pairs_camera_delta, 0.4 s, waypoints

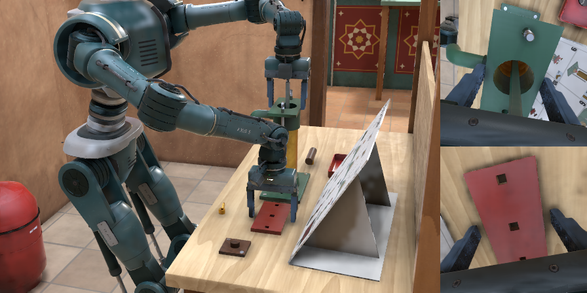R 130 169 1379, 4 93 37, -95 -8 29, 94. L 176 -113 1457, 3 93 36, 96 8 -28, 74. Base. Camera 681, -3 -93 -37

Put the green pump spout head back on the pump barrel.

R: rotation rx=-0.2 ry=+0.3 rz=+0.1 grip=-31 | L: position x=+0 y=+3 z=+1 grip=+20 | base forward=+0 left=+0 turn_left=+0.0
